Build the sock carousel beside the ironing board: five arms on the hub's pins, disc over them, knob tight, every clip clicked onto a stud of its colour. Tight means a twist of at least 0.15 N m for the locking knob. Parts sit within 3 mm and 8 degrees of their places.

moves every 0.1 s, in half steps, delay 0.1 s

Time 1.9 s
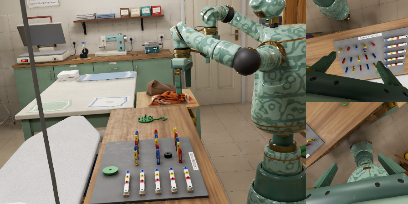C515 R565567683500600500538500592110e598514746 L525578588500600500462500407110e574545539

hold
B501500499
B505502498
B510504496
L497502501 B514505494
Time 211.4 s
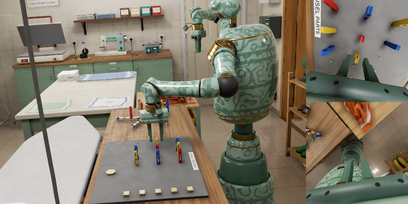C515 R561567768501600500544500590021e602519826 L493633590500600500400500497033e564575576

L502526501e502512504
hold
L500502500
hold
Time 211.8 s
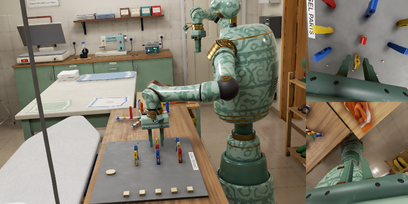C515 R561567768501600500544500590021e602519826 L493637590500600499400500497033e565576576

hold
L500500500500500500467
hold
hold
hold
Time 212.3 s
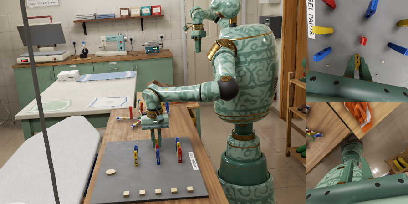C515 R561567768501600500544500590021e602519826 L493637590500600499400500496012e564577576

L500498500
L502490501
L501480503
L494468517500506500500
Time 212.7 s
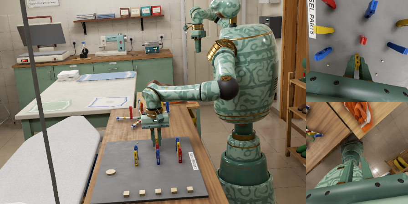C515 R561567768501600500544500590021e602519826 L493635590500600499400500496012e565576576

L485462538500512500500
L476470566501522498500e458482502
L468478589501530498500e437468505
L461484601500536500500e418440509
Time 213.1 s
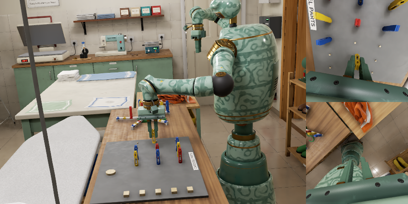C515 R561567768501600500544500590021e602519826 L488628603500600499401500512012e555570576

L461490608502538501500e408424517
L459494612502538501500
L459498614502538501500
L460498613502538501500
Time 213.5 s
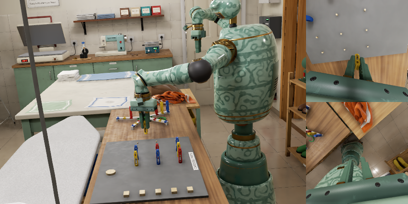C515 R561567768501600500544500590021e602519826 L480627627500600499408501540012e534556583

L460498613502538501500
L459498612502538501500
L459498614502538501500
L459498614502538501500
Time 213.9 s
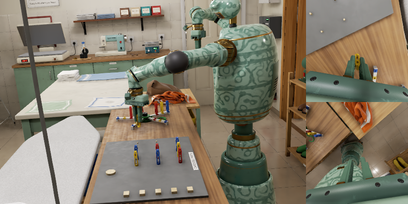C515 R561567768501600500544500590021e602519826 L471627652500600499423501564012e514550598

L459498612502538501500
L459498612502538501500
L459498614502540501500
L460498613502538501500
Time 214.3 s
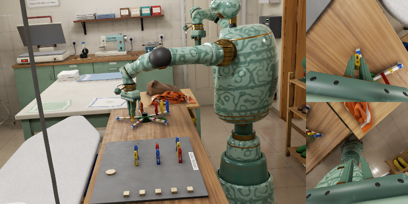C515 R560567768501600500544500590021e602519826 L462627676501600499445501584012e501549620

L460498613502538501500
L461500604501536503500
L465502594501532503500
L472504577502526501500
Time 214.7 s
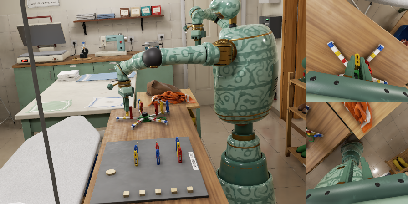C515 R560567768501600500544500590021e602519826 L454628699501600499470501595012e494552643

L479504558502520501500
L487506535501512503500
L492508516501506503500e500502522
L496506507502504501500
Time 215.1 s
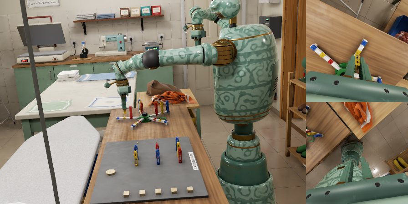C515 R561567768501600500544500590021e602519826 L451630708500600499480501598012e494555653

hold
hold
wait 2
L499506497500498500500
L497514498
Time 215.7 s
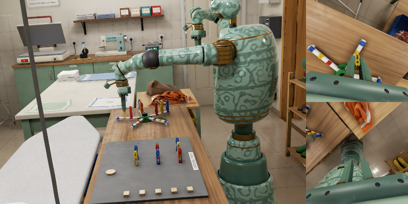C515 R561567768501600500544500590021e602519826 L451630708500600500480500598012e494555653

L498514499
L500512500500502500500
L501510498500516500500
L500508500500530500500
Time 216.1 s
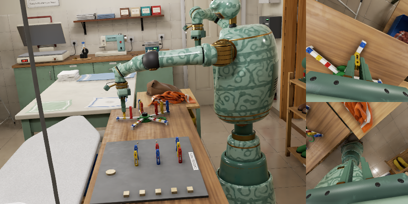C515 R560567768501600500544500590021e602519826 L450633708500600500482500598012e494558654

L500506500500536500500
L500508500500534500500
L501510498500520500500
L501514498
